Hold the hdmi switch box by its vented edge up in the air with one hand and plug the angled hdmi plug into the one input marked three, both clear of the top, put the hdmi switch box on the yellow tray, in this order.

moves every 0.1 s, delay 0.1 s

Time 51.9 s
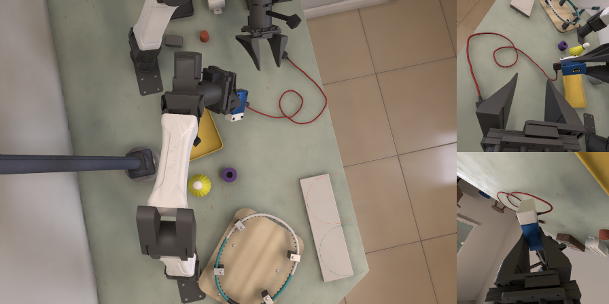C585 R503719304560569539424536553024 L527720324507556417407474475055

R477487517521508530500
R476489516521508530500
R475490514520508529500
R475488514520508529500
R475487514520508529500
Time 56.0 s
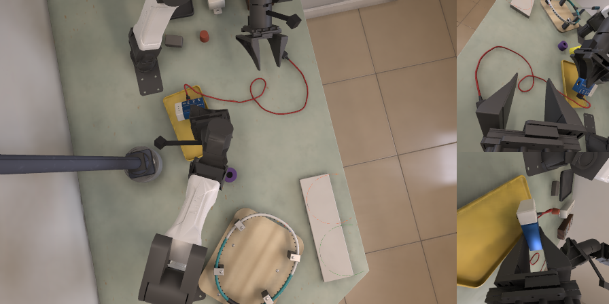C585 R474729301488555583489416554024 L527720324507556417406475475055

R491515500500499503500
hold
R496505501
hold
hold
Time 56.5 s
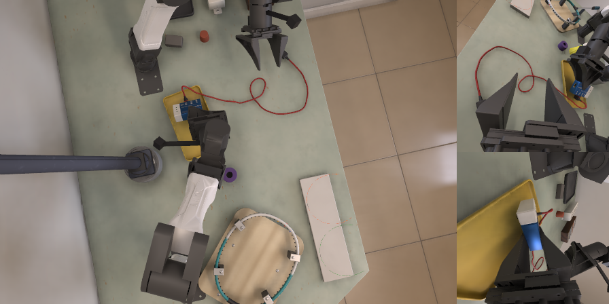C585 R472733301487555583490416554024 L527720324507556417406475475055

R497504499
R497504499500499501540
R497503499500499501540
R497504499500499501539
hold
hold
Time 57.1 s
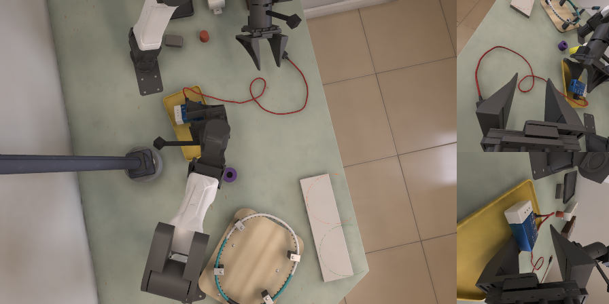C585 R472733301487555583490416554064 L527720324507556417406475475055

hold
R498503499
R500502494501499500500
R502502487502498499500
R502507476499498500500
R501508466496497501500
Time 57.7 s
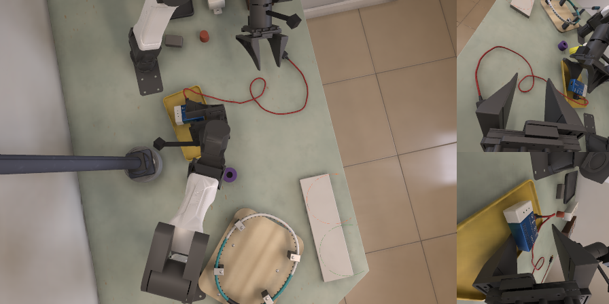C585 R472734300487555582490416554070 L527720324507556417406475475055

R504497458495498501500
R506485453
R506462457497498500500
R505441464501498499500
R503432470502498499500
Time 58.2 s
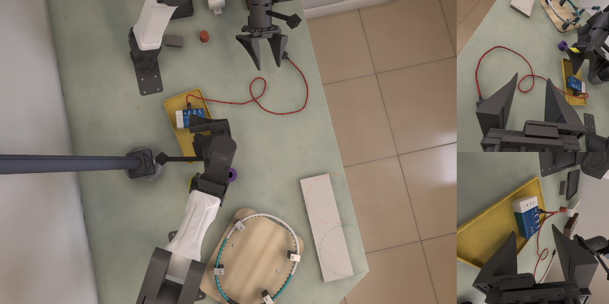C585 R475729290488556582491417555070 L527720324507556417406475475055

R502435474501498500500
R501446482500498500500
R501460487499498500500
R498478490498498501500
hold
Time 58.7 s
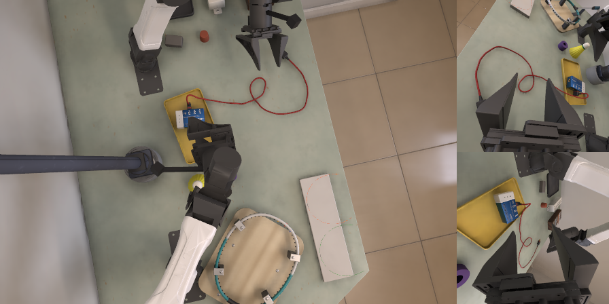C585 R477708284489551585488414550070 L527720324507556417406475475055

hold
R498495496
hold
hold
hold
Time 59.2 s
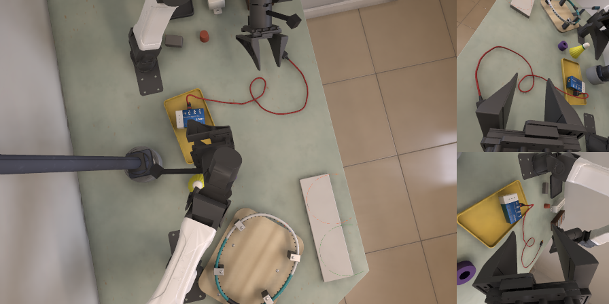C585 R477709283488554583490416553070 L527720324507556417406475475055

hold
hold
hold
hold
hold
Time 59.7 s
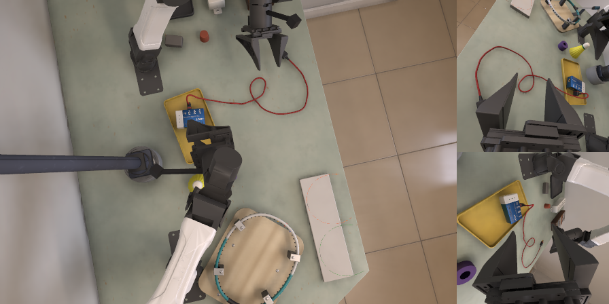C585 R477709283488554583490416553070 L527720324507556417406475475055

hold
hold
hold
hold
hold
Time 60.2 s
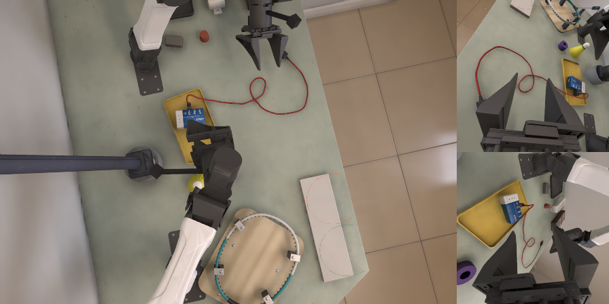C585 R477709283488554583490416553070 L527720324507556417406475475055

done
